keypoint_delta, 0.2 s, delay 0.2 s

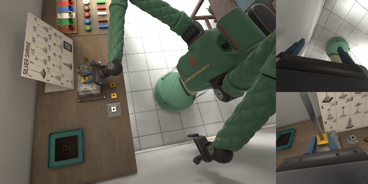R -256 715 299, -87 46 -15, -17 0 99, 35. L 393 750 -81, 0 100 0, -38 0 93, 110. Base. Camera 880, 8 95 30, 100 -9 0

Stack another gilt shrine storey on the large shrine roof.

R500501500502499481496499519 L500500500 B500500500
